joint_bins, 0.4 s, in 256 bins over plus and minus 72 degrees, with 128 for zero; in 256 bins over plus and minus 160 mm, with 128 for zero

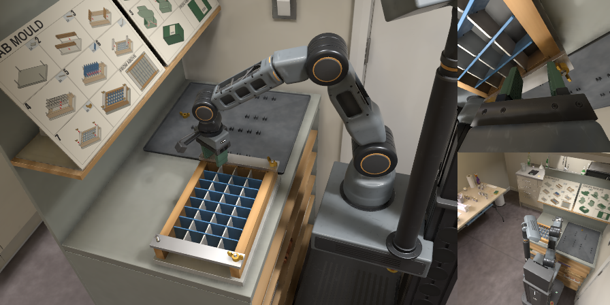R joints -13 19 101 0 60 -52, 495 102 102, 0 0 -100, 91 -41 0, 46. Torso joints 439. Base. Camera 17 934 968, 34 -66 -67, -92 -37 -10

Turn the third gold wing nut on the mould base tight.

126 136 115 127 132 126 125 128 128 128 128
